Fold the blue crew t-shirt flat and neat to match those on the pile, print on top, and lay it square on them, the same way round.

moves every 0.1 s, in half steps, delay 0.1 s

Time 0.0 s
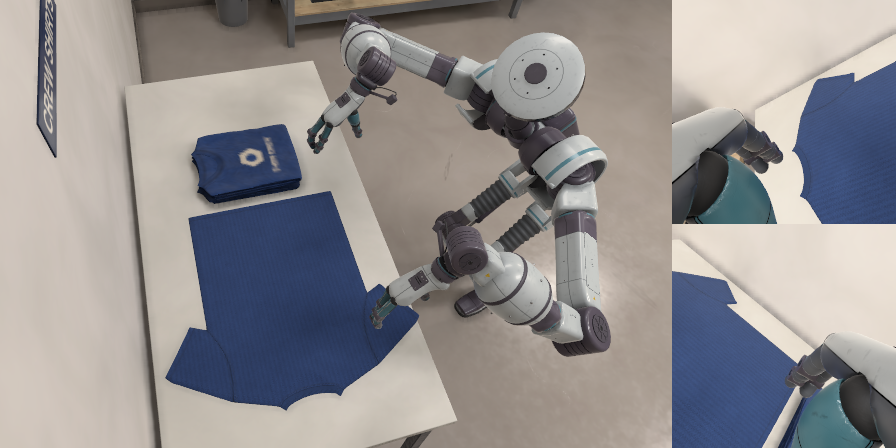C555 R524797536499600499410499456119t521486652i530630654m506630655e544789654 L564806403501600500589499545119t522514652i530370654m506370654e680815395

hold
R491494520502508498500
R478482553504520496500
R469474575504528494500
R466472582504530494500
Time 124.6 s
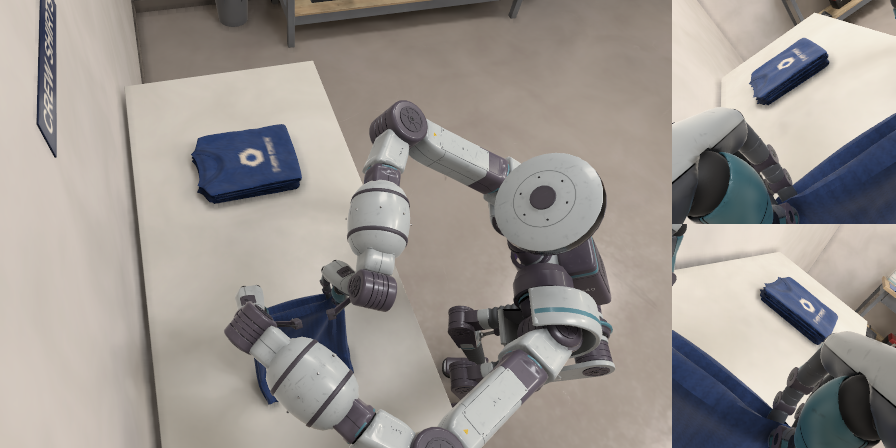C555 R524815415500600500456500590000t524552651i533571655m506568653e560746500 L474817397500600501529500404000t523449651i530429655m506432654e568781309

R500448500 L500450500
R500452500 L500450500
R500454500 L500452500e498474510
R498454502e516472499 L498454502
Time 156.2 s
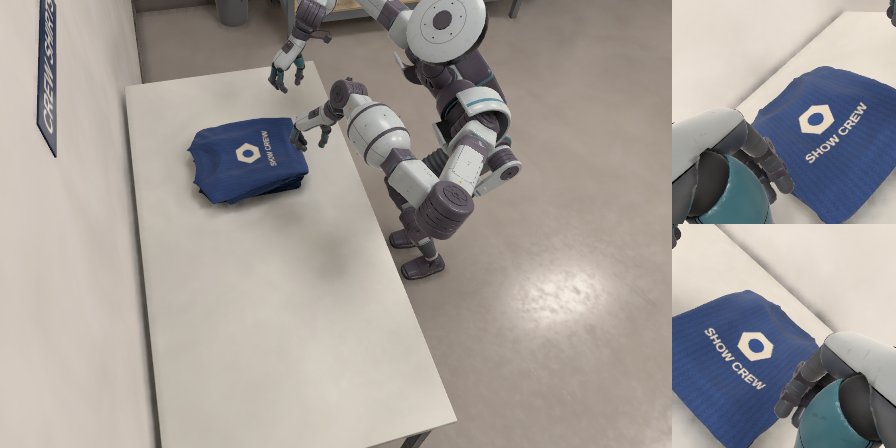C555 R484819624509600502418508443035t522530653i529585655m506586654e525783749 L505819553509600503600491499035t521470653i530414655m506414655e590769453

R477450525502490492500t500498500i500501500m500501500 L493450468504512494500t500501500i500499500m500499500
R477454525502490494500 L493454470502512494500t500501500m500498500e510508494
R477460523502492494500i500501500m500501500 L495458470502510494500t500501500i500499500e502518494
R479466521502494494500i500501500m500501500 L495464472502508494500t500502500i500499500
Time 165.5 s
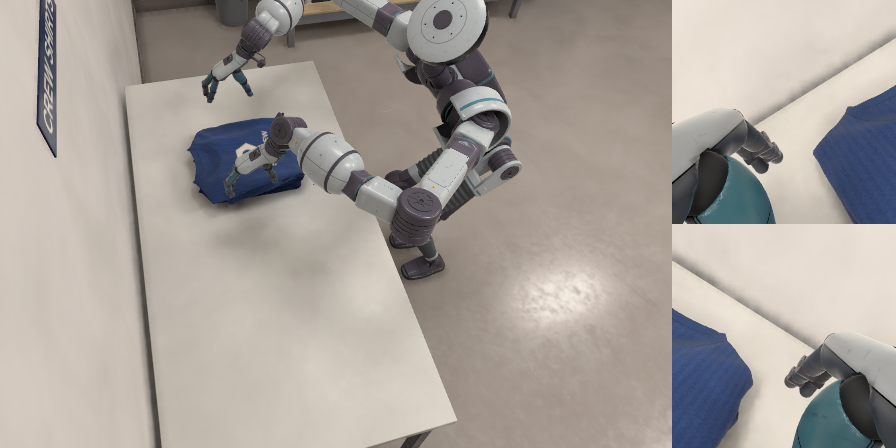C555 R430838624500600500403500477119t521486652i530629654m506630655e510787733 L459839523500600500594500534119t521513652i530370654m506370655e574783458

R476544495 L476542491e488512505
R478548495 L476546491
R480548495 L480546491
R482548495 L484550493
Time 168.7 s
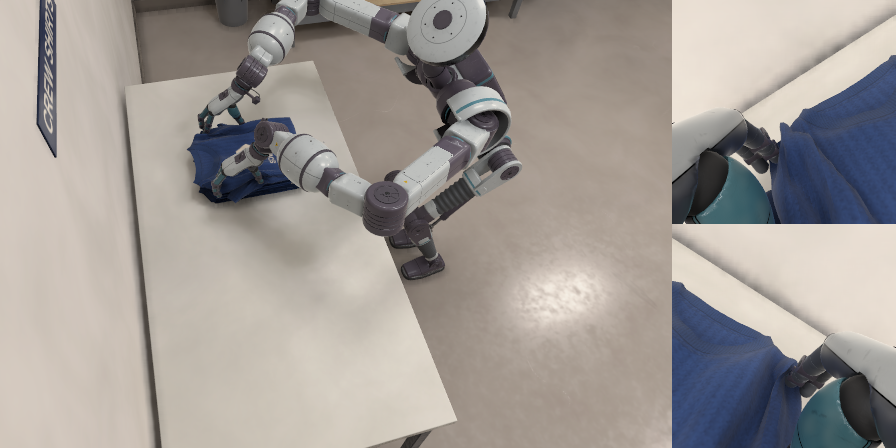C555 R426858604500600500402500478119t521487652i530630654m506630655e498794717 L446859538500600500594500534119t522514651i531370653m506370655e556791469

Li499500500
Lt501499500i499501500
R500502498t501500500 Lt501498500i499502500
Lt501498500i500504501
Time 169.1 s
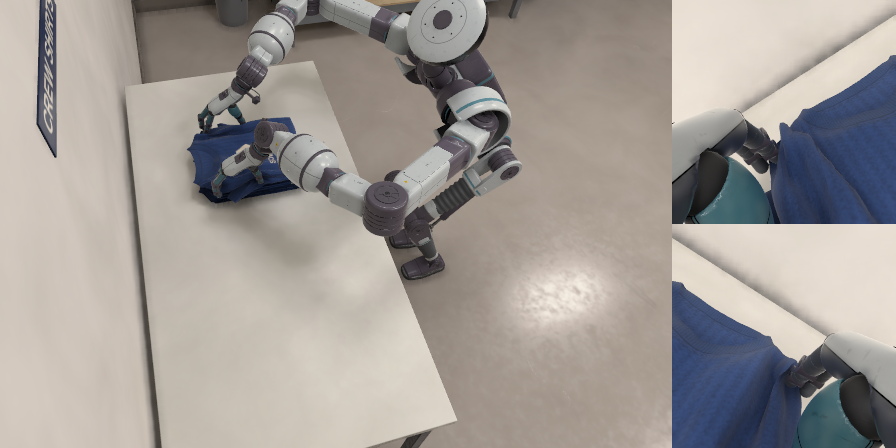C555 R426858604500600500402500478119t522486652i530630654m506630655e498794717 L446859538500600500594500534119t522514651i530370653m506370655e556791469

Lt501496501i500505502
Lt500496501i500506502
Lt500496501i499507502
Li499507502
Li500506502
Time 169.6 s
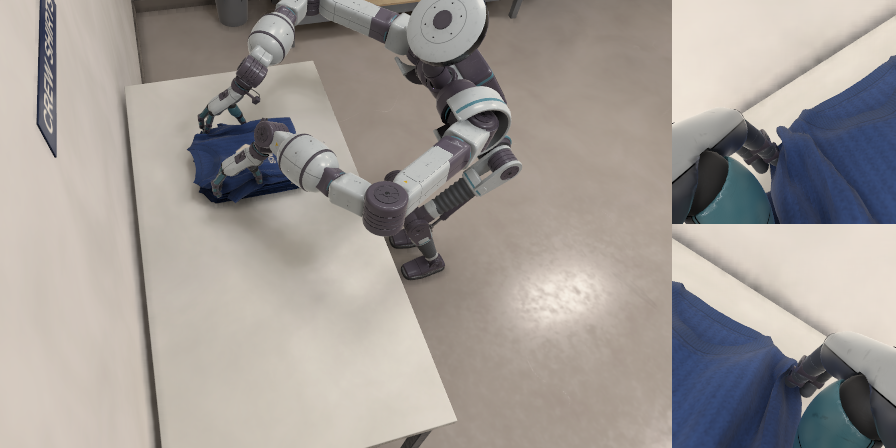C555 R426858604500600500402500478119t522486652i530630654m506630655e498794716 L446859538500600500594500534117t522510652i530375655m506370655e556791469

Rt500501500 Li500506501
hold
Li500504500
hold
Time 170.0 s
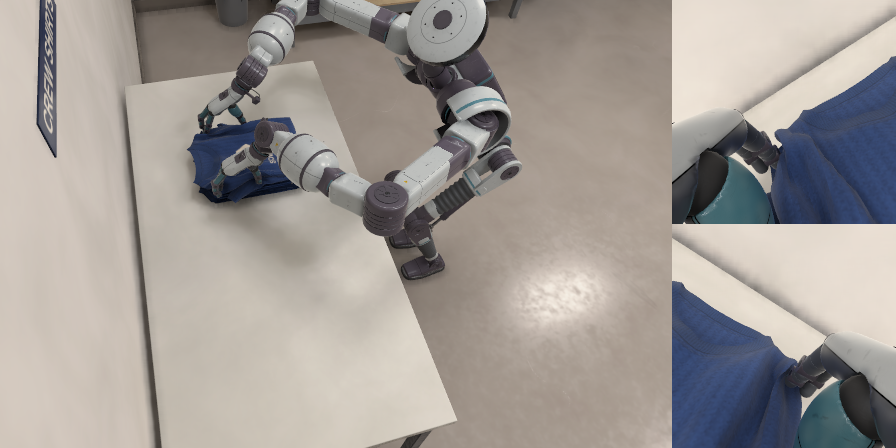C555 R426858604500600500402500478119t522486652i530630654m506630655e498794716 L446859538500600499594501534114t522509652i530379656m506370655e556791469

Li500502501
Ri500501500 Li500504501
Li500504501
Rt501501500
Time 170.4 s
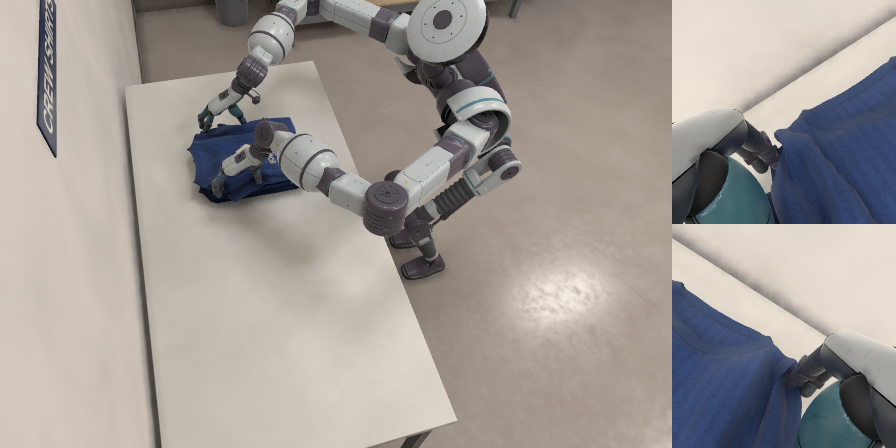C555 R426858604500600500402500478119t521486651i530630653m506630655e498794716 L446859538499600499594501534113t522509652i530380656m506370655e556791469

hold
Rt501502500i500499500
hold
Rt501503501
Rt501503501i500499501
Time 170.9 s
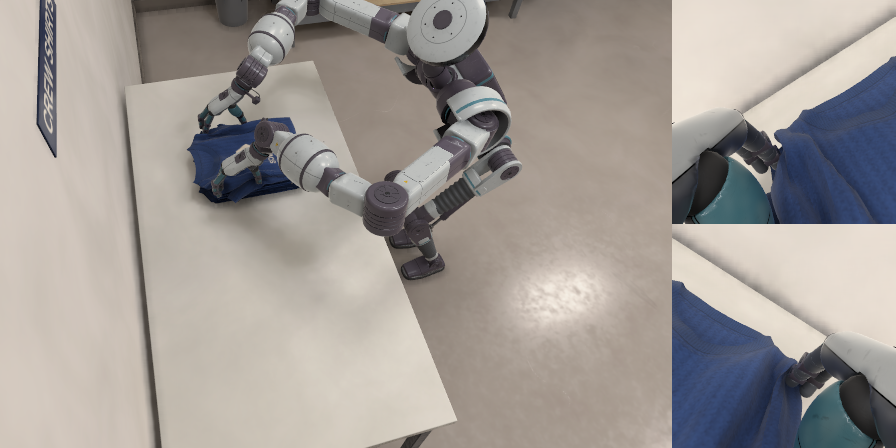C555 R426858604500600500402500478119t522488651i530631653m506630655e498794716 L446859538499600499594501534113t522509652i530380656m506370655e556791469

Rt501504501
Li500504501
hold
Ri500498501
Rt501501500
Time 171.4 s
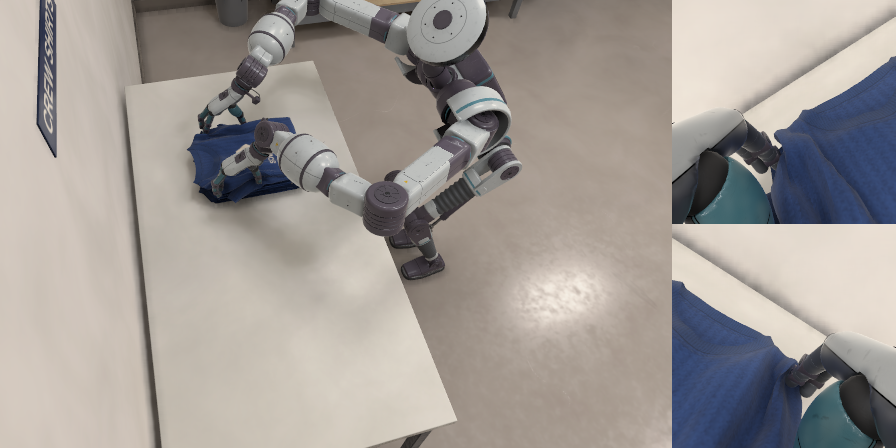C555 R426858604500600500402500478119t522490652i530630653m506630655e498794716 L446859538499600499594501534113t522509652i529381656m506370655e556791469

Li500503501
Ri501499500 Lt499500500
Ri501500500 Li500502500
R498502502 L500504498i500501500
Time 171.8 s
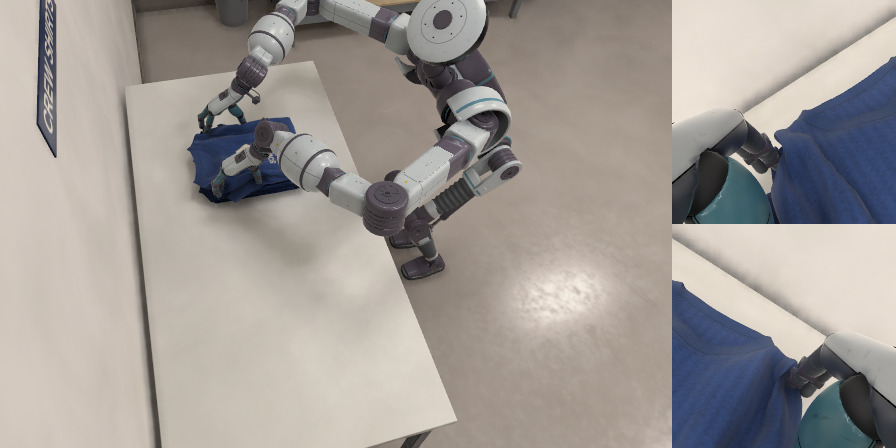C555 R426858604500600500402500478118t522491652i530627654m506630655e498794716 L446859538499600499594501534113t522509652i529381656m506370655e556791469

R496504510 L502506490
R495506516i500502499 L505508482i500501500
R493508520i500503499 L507510478i499500500
R493508520t499500500i499504499 L507510476i499500500
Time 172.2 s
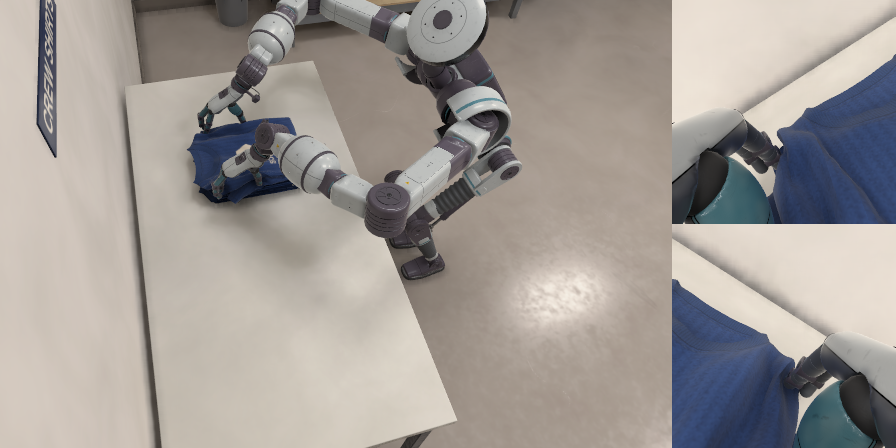C555 R426858606500600500402500478117t523491652i530627655m506630655e499794718 L446859536499600499594501534113t522509652i530380656m506370655e557791468

R491508520 L505510476t501500500i499500500e514500489
R491506522t499497500i500501500 L505510474t500503500e514498489
R491502532t499496500 L509502470t500505500i500495499e517496487
R492496538t499496500 L514498463i501491498
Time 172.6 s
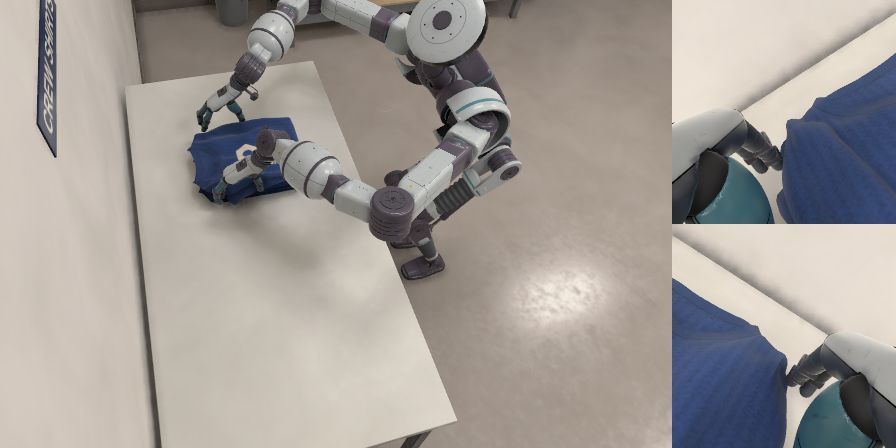C555 R424860611500600500402500478119t522489652i530631653m506630655e500795721 L447861531500600500594500534116t522511652i529380656m506370655e560792466

R490490540 L516490461i501492498
R494486538e517494527 L516488463
R499474532e517486525 L519474473
R507458528e517480523 L521458481
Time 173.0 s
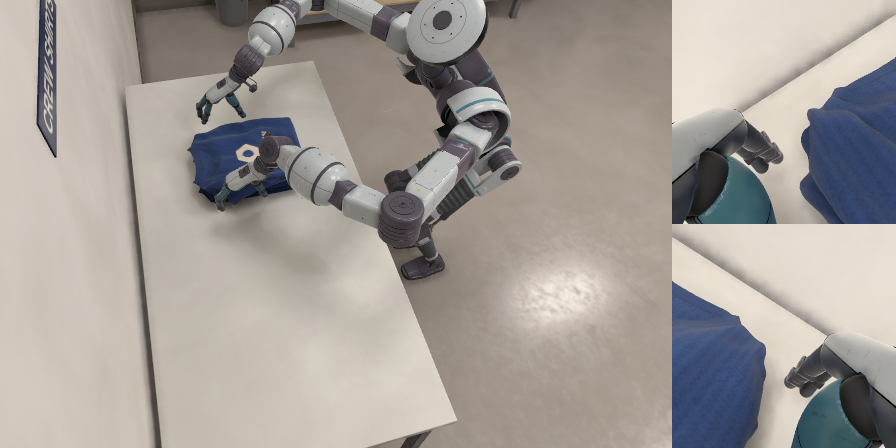C555 R423857619500600500402500478119t521486652i530628654m506630655e504795726 L451859523500600500594500534119t522514652i530371654m506370655e566792461

R517446523e517482523 L528444491
R523438519e517476521 L530438497
R527440513 L530440507
R528442509 L528442509
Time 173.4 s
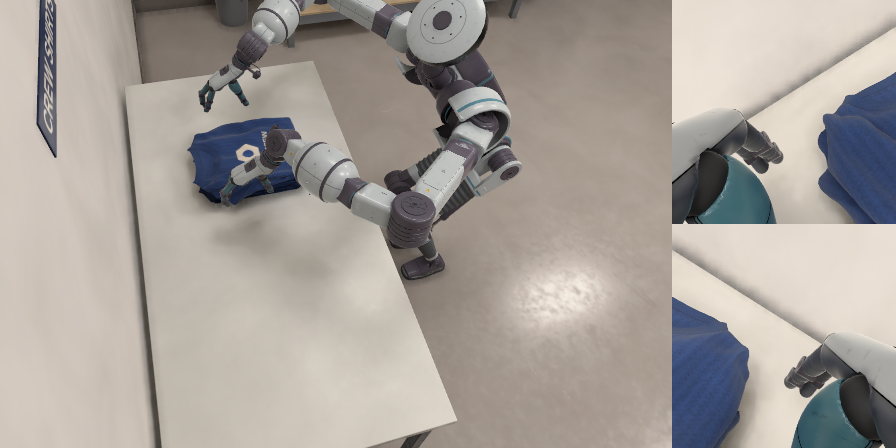C555 R426846624499600500402500478119t521486652i530628654m506630655e508791731 L456847522500600500594501534119t522514652i530371654m506370655e571787458

R532450511 L532452511
R532452509 L532452511e518474495
R532456507 L533454513e516472497
R532460507 L531460513e514478497
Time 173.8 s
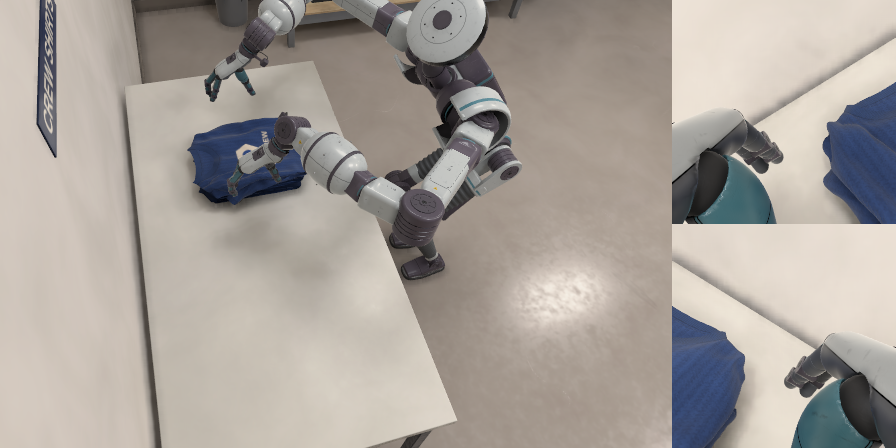C555 R433835625499600500402499478119t521486652i530628654m506630655e511787735 L463837524500600500594501534119t522514652i530371654m506370655e575783457

R528466507 L527468511e512484497
R524474505 L522474509
hold
R504494500 L502496502
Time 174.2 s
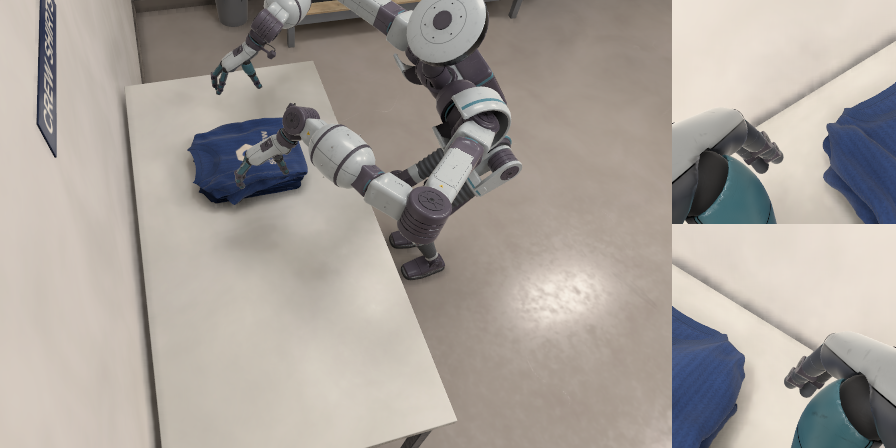C555 R439829627499600500402499478119t521486652i530628654m506630655e514785737 L468830526500600500594501534119t522514652i530371654m506370655e578779456

hold
hold
R506500498500498500500t500502501i500499500m500498500 L504500506t500498501i500502501m500502500
R514500497500496500500t500506502i500497501 L511500512t500496501i500503501
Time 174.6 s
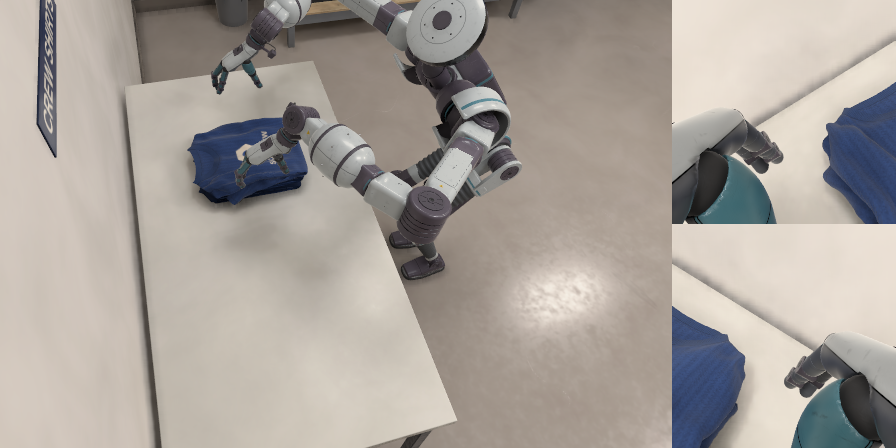C555 R439829627500600500402500478119t521486652i530628654m506630655e514785738 L468830526500600500594500534119t522514652i530371654m506370655e578778456

R518502497t500517504i499491503m500495501 L515500515500502500500t500484504i499510503m500506501
R518502495500498500500t500501500i500501499m500498500 L515500515t500498501i500503500m500502500
R520502493500496500500t500500499i500500499m500496500 L515502517500502500500t500499500i500502500m500504500
R522502493t500498498i500500498m500497499 L515504517500504500500t500502499i500500499m500504500
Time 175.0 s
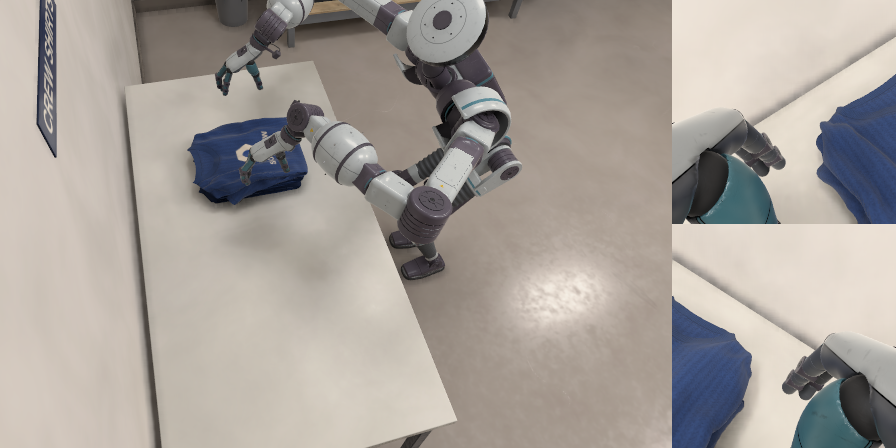C555 R442829625500600500403500476109t521495654i530622655m506626655e514785738 L471830529500600500594500533109t522505654i530378656m506375655e579778456

R524502493500496498500t500502500m500496500 L515504521t500498499i500502499
R526502493500494498500t500503500i500497500m500495500 L517504521500504500500t500495501i500503501
R526504493500494500500t500503500i500497500m500495500e506494506 L517504523t500483502i500511502m500506500
R526506491500496500500t500507501i500494501m500498500 L517506523500504500500t499499500i500502500m500502500
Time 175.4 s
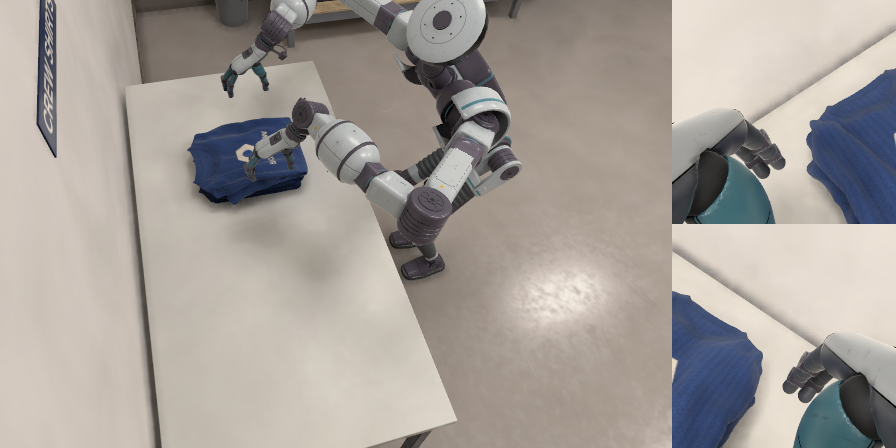C555 R447829624500600500404500472103t521497653i530619654m506620655e515785739 L475831533500600500595501531103t522502654i530380656m506379655e579779456

R528506489500494500500t500519501i500486501m500495500 L515508523t499502498m500504499e498492502
R528508489500494500500t500502500i500498500m500497500 L517510523500504498500t500505498i500497498m500504499
R526508489500494500500t500499499i500500499m500495500 L517508525500504498500t500499499i500501499m500505500
R528510489500494498500t500501500i500499500 L515510525500504500500t500496500i500503500m500505501
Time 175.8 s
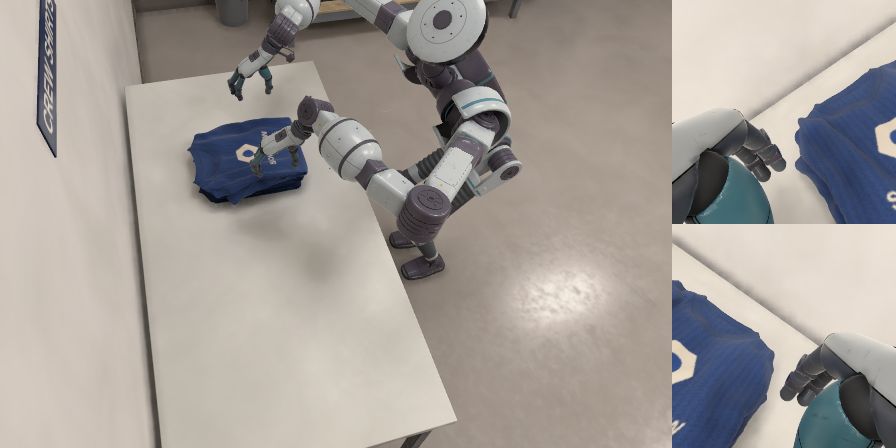C555 R453831622499600500405499468087t521506654i530611655m506616655e516785740 L478832538500600499596500528096t521500653i530383655m506385654e578778456

R527510487500494498500t501516500i500489500m500494500 L513510525502504500500t500495500i500505500m500505500
R527512485500494500500t500500499i500498500m500498500 L515512525502504500500t500495500i500505500m500505500
R525510485500494500500t500498499i500500499m500496500 L515512525500504500500t500495500i500504500
R525512487498494500500t500502500i500497500 L513514527500504500500t500495500i500505500m500504500
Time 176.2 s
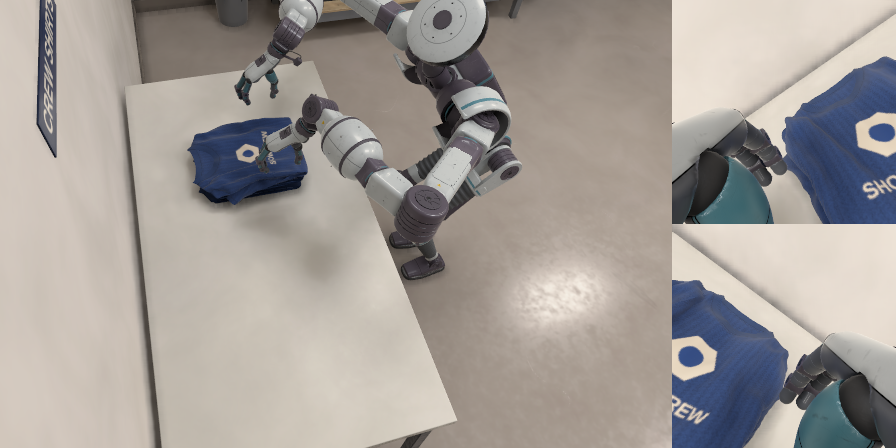C555 R459833619500600501407500464077t522511653i530606655m506611655e516785740 L481835544500600500597500525084t522494653i530389655m506391655e577779457

R525512487t500515500i500489500m500494500 L511514528500504500500t500496500i500505500m500504500
R525514485500498498500t500501500i500498500m500498500 L511516530t500496500i500505500m500504500
R527518481t500498500i500501500m500496500 L511520530t500496500i500505500m500504500
R527524479t500501500i500498500m500499500 L511524532t500492500i500505500e479500513
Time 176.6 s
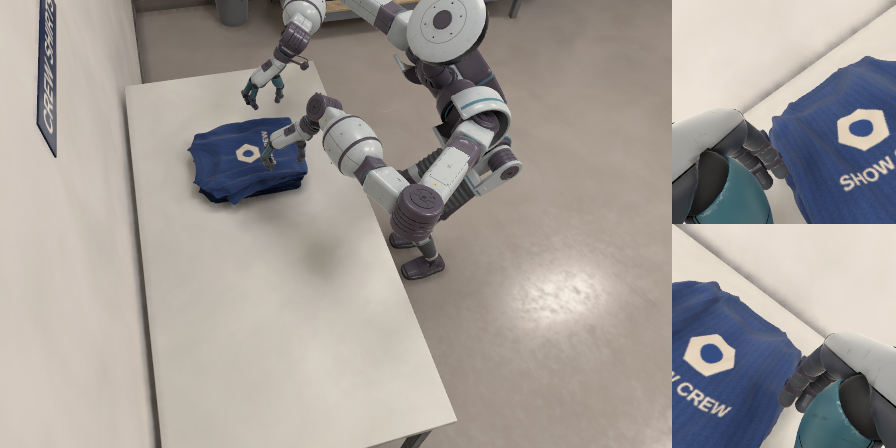C555 R464835616500600500408500462067t522516654i530601655m506606655e515786739 L484838550499600500597501523074t522489653i530395655m506396655e574780458

R527528481t500513499i500490500m500496500 L509528530t501481499i500512500m500507499e480500511
R525530481t500501500i500498500 L509528530t500499500i500502500m500503500
R521530483t500499500i501500500m500495500 L507532524t500502500i500502500m499503500
R517530485t500498500i501500500m500495500 L505530518t500499500i500503500
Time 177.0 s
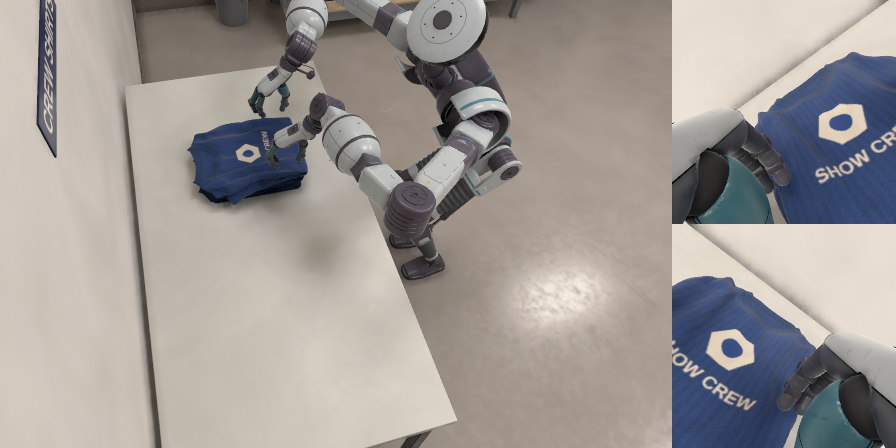C555 R470841611500600500407500462059t522520653i530597655m506602655e513788737 L486843556500600500597501523058t522480653i530402655m506401654e570780461

R512530489t500502500i500497500m500495500e494506494 L503530512t500485498i500511499m500504499
R506530494t500503500i499496500m500495500e496504498 L502528508t500499500i500502500m500502500
R502528498t500504500i499496500m500495500 L500526504t499501500i500501500m500504500
R502528500t500506499i500495499m500498499 L500526500t500500501i500502500m500500501
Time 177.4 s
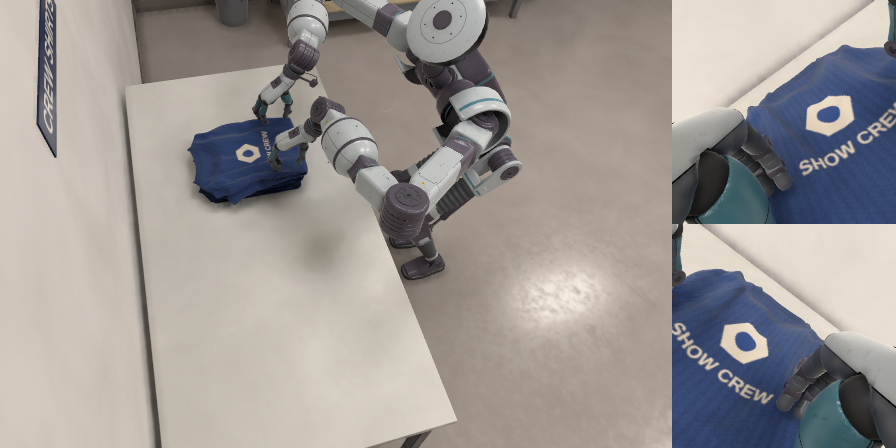C555 R472848609500600500408500462053t522522653i530594655m506596655e511789735 L487850558500600500597500523049t522475653i530408654m506404654e567783462

R500526502t501517497i500488498m500495499 L500526498t501485498i500511498m500503499
R500526500t499500500i500498500m500497500 L500526498t500499500i500502500m500502500
R500524500t499499501i500499501m500496501 L500522500t499501500i500500501m500505500
R500520500t499497501m500496500 L500520502t499504501e496504502
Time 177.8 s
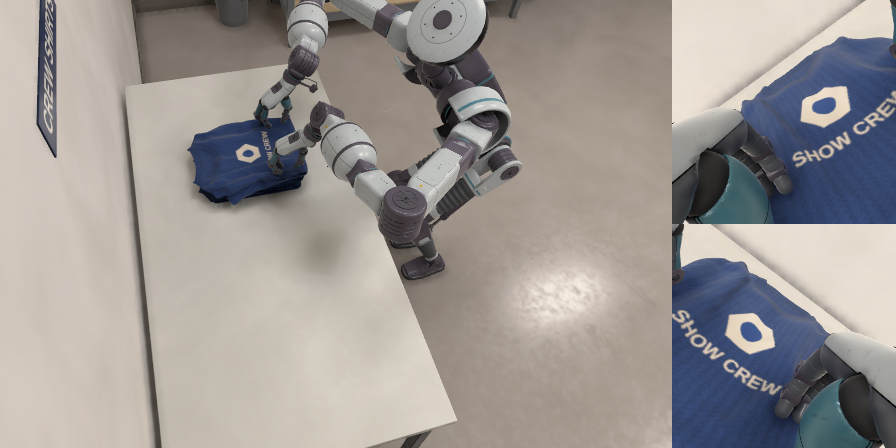C555 R472853609501600500408501462039t522530652i530587654m506591654e511792735 L487855558500600500597500523039t522470652i530413654m506407654e566787462

Rt501510498i500493499m500497499 Lm500504500
Rt502522495i500485497m500494498 L500504500t501494499i500506499
R500500500t502521495i500486496m500494498 Lt502483497i500513497m500505499
Rt500509498i500494498m500496499 Lt502480495i500514496m500506498
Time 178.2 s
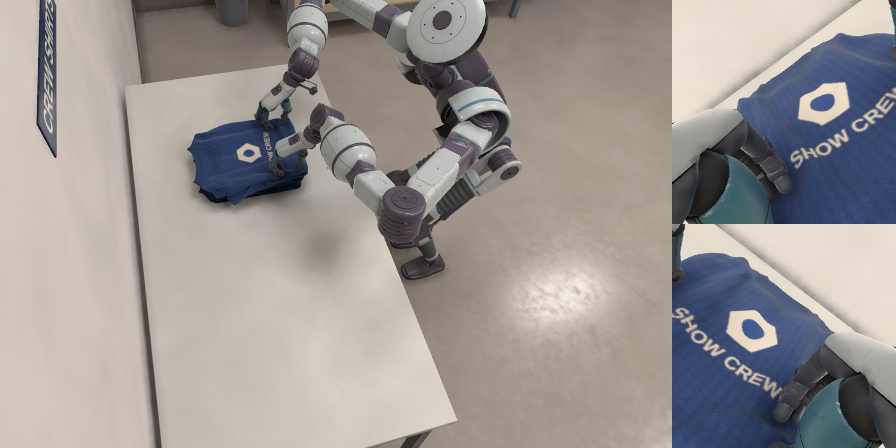C555 R472855609500600500408500462018t523543650i530577653m506585653e511793735 L487857558500600500597501523034t522468652i530416654m506411654e566787462

R500502500t499498502i500501501m500498501 Lt501489498i500508499m500505499
Rt499491503i500504502m500500501 Lt499502501i500500501m500502500
Rt499492503i500503502 L500502500t499507503i500497502
R500502500m500499501 L500504500t499506502m500501501
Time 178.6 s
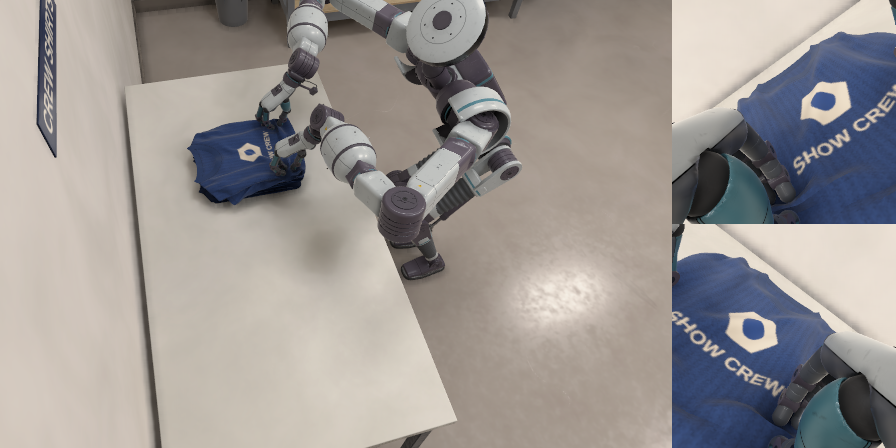C555 R472855609500600500408500462016t522543651i530576653m506583653e511793735 L487857558500600500597500523015t523456651i530425653m506416653e566787462

Rt500497501i500501501 Lt499504501
L500504500
Lt499503501
Rt500498500 Lt500503501i500499501
Rt500498501 Lt500503501i500498501
Ri500501500
R500502500 L502506500
R500504500
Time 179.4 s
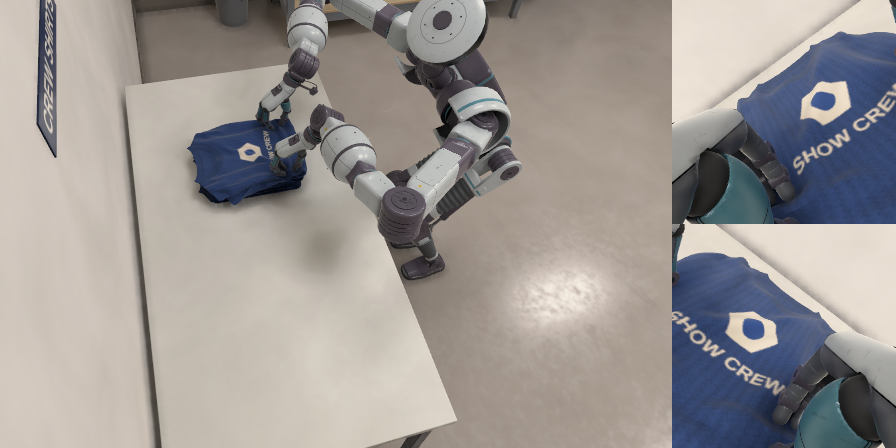C555 R472855609500600500408500462022t522538653i530577654m506582654e510793735 L487857558499600500597501523021t522461652i529423654m506417654e566787462

L500506500
L500506500
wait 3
R500504500
hold
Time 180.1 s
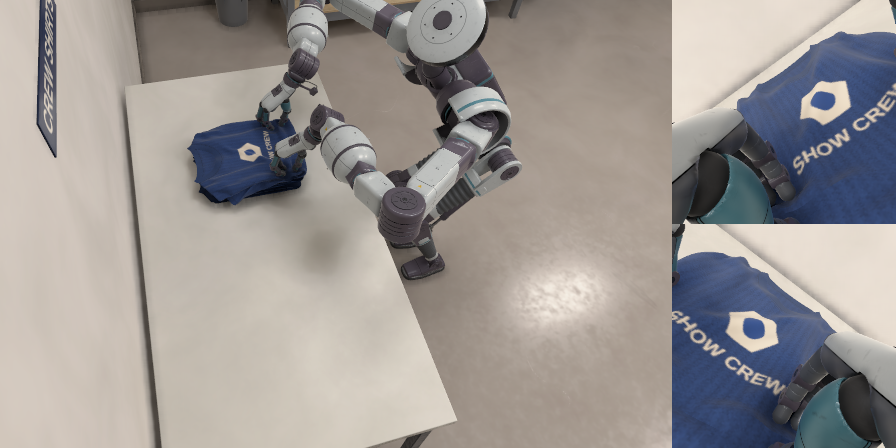C555 R472856609500600500408500462022t522538653i530578654m506582654e510793735 L487857558499600500597501523021t522461652i529423654m506417654e566788462

hold
hold
R498504500
hold
R500504500
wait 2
R500504500500500500500 Li500499500m500501500
Rt500499500 Lt500499500i500501500m500502500
Rt500498500i500502501m499499500
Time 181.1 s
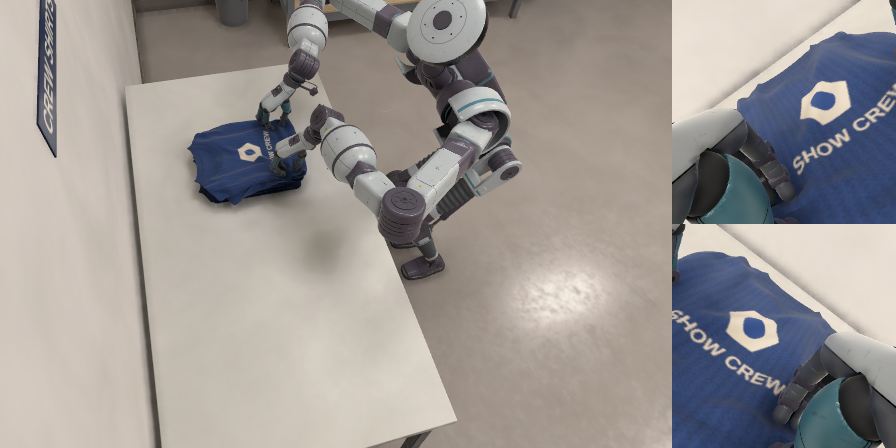C555 R472856609500600500408500462022t522538653i530577654m506582654e510794735 L487857558499600500597501523020t522461652i529423654m506417654e566788462

Rt499500500i500501501 Lt500496499i500503499m500503499
Rt500499500i500501500m500501500 Lt501489497i500507498m500505499
Rt500507499i500496499m500498500 Lt501484495i500511496m500507498
Rt501514497i500492498m500495499 Li500509497
Rt502521494i500488496m500493498 Lt501489496i500508497m500505498
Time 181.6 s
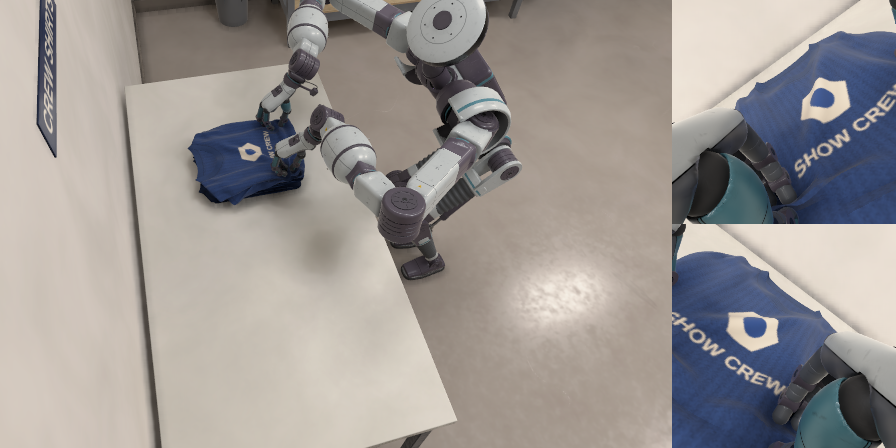C555 R472856609500600500408500462017t522541652i530576654m506581654e510794735 L487858558499600500597501523005t523451650i530429652m506422653e566788462

Rt503525490i500484494m501490497 Lt501487496i500510497m501505499
Rt502520491i500487495m501491497 Lt502484494i500513496m501505499
Ri499486495 Lt502479491i499517493m500507498
Rt502521491i499484494m500495498 Lt502478490i499519493m500507498
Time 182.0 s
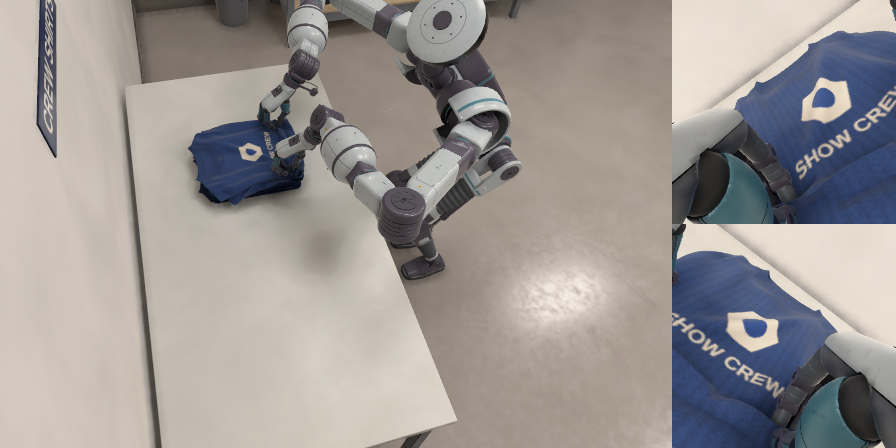C555 R472856609500600500408500462000t522552650i530571652m507573652e510794735 L487858558499600500597501523001t523449650i530429653m506426652e566788462

Rt503523490i499482493m500494498 Lt502476490i499519492m500507498
Rm500494498 Li500520492
Rt503524489i500481492m500493498 Lt503475489i500521492m500506498
Rt504525489i500480492 Li500522491m500507497
Lt502474489
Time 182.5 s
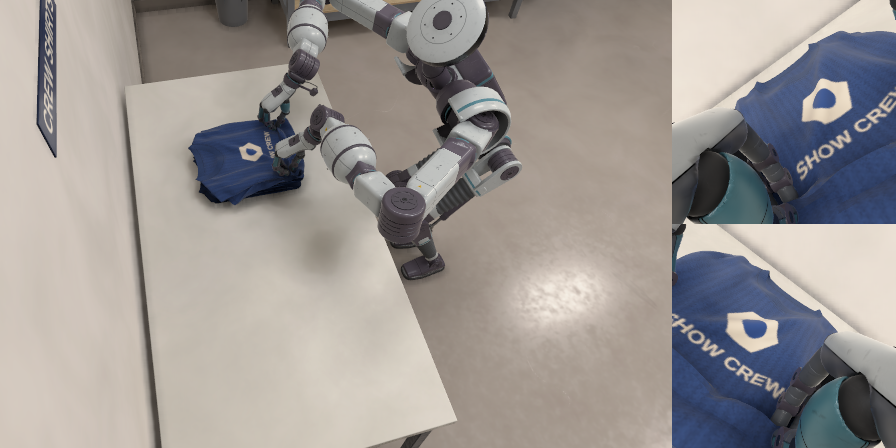C555 R472856609500600500408500462000t522553650i530570653m506571652e510794735 L487858558499600500597501523000t523449650i531430654m506429652e566788462

Ri499480492m500493498 Lt502474488i497522491m501507498
Rt504525488i499479491 Lt503474488
Rt504526488m500493497 Li496522491
Rm500493497 Lt504473488m500508497
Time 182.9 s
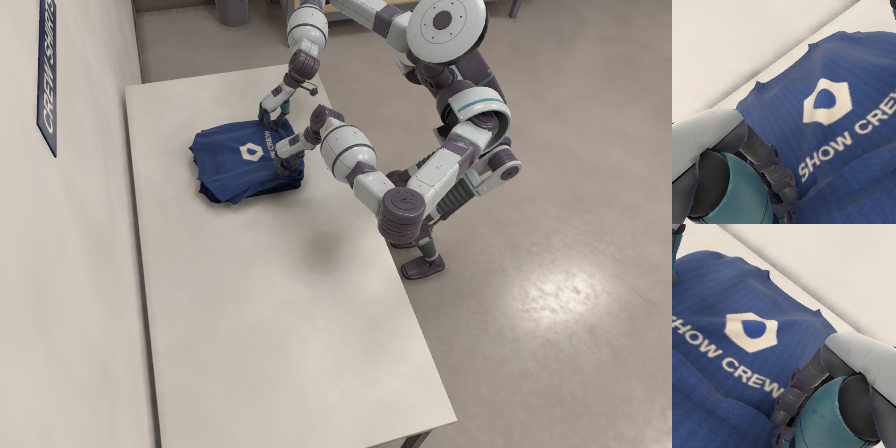C555 R472856609500600500408500462000t522553650i531570653m506570652e510794735 L487858558499600500597501523000t522448650i533431654m506430652e566788462

hold
Ri499479491m501493497 Lt503473488m500508497
Lt503473487
Rt504526488 Lm501509496
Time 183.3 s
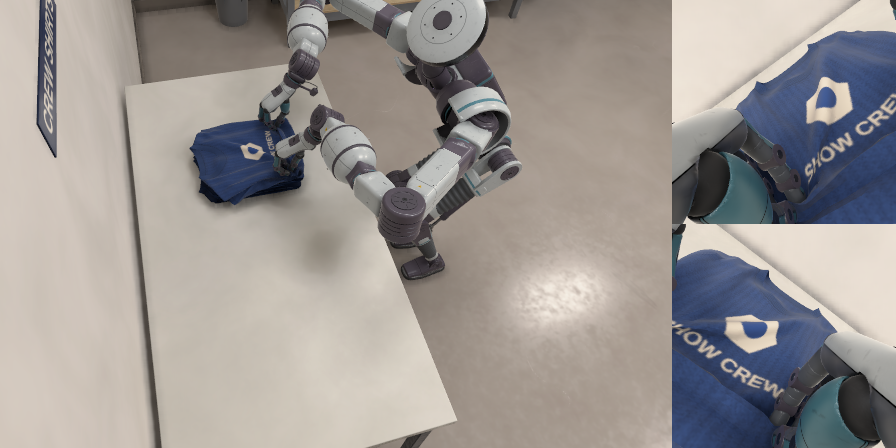C555 R472856609500600500408500462000t522554650i533569653m506570652e510794735 L487858558499600500597501523000t523447651i538434654m506431653e566788462

Rm500492497 Lt503473487
R498494500 L500498500
R498486500 L498488500
R496476498t504526487i495480491 L498478498
R496470498e500480498 L496470498
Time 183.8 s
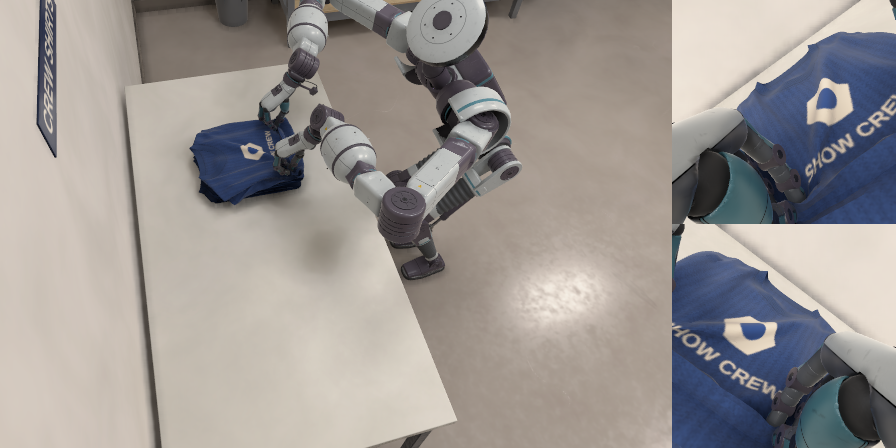C555 R472855609500600500408500462000t522555650i534568653m506569653e511793735 L487857558500600500597500523000t523447651i538434654m506431653e566787462

R496462498 L496462498e506476500
R494458498i499479491 L496458500
R494456498 L494456500
R494460498i502478491m501491496 L494462498t503473487
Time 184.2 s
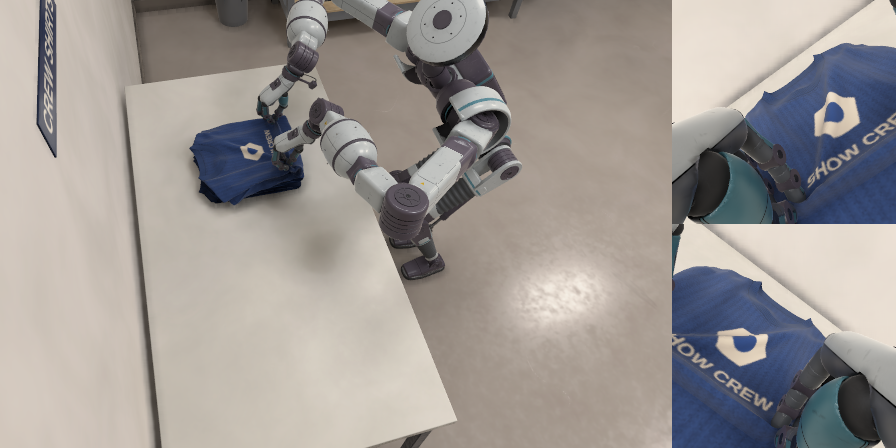C555 R471847609500600500408500462000t518555650i527569654m505570653e511788735 L486849558499600500597501523000t523446651i538435654m506431653e567783462

R492460498t509527488 L492460496
R494464498 L494462498
R496468498t506528487m501491496 L496468498e504480502
R498474498m501490496 L498474500e504480502
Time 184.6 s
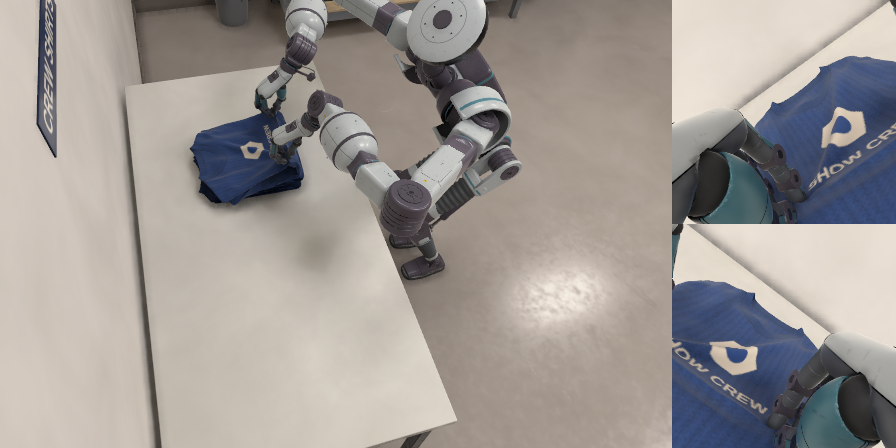C555 R469839609500600500408500462000t519555650i533566654m505570653e511786734 L484841557500600500597500523000t523446651i538434654m506431653e567780462

R498486498 L498486500
hold
Ri496480491
Rt506528487
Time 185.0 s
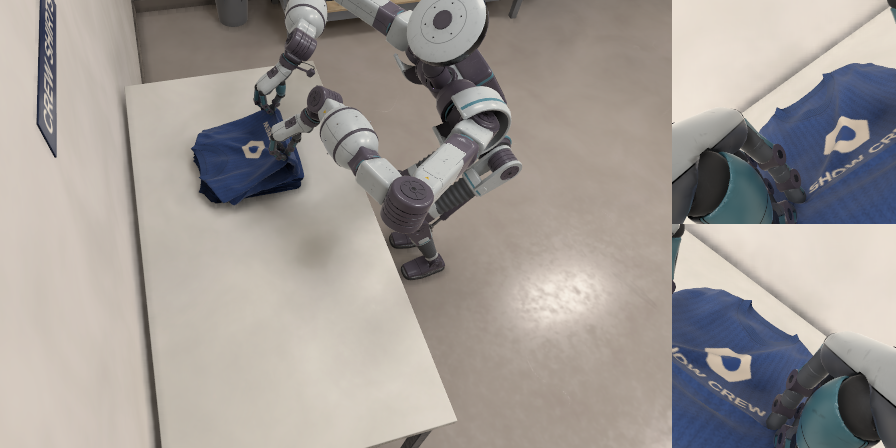C555 R469836608500600500408500462000t520555651i533566654m506569654e511784734 L484837557500600500597500523000t523446651i538434654m506431653e568777463

hold
Ri491485493m501489495
hold
Rt507527487i494483492
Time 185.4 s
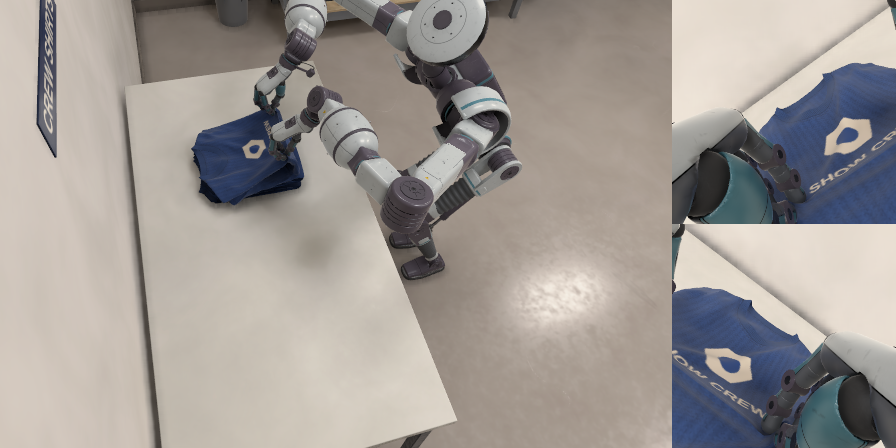C555 R469836608500600500408500462000t519556650i535563653m506570654e511784734 L484838557500600500597500523000t523446651i538434654m506431653e568777463

Ri499480490
hold
Ri493483492m501486494
Ri495482491
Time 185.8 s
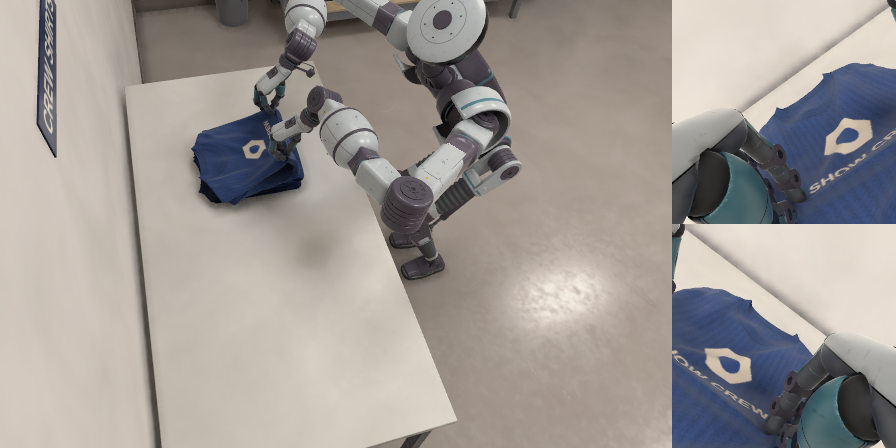C555 R469836608500600500408500462000t517557650i533563653m506572655e511784734 L484838557500600500597500523000t523446651i538434654m506431653e568777463

hold
Rt508528487m500486493
Ri491486493
R498494500 L498494498
